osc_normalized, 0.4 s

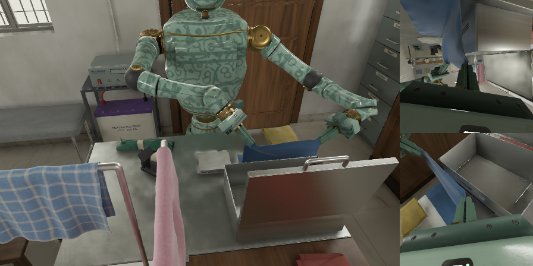R 561 137 158, 43 63 -65, 85 -53 4, 2. L 563 393 155, 42 -84 -34, 90 34 27, 2. Base. Camera 1332 -43 769, -81 0 -59, 2 100 -3

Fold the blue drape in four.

[0.000, -0.003, -0.002, 0.000, 0.000, 0.000, 0.95, 0.000, 0.000, 0.000, 0.000, 0.000, 0.000, 0.95, 0.000, 0.000, 0.000]
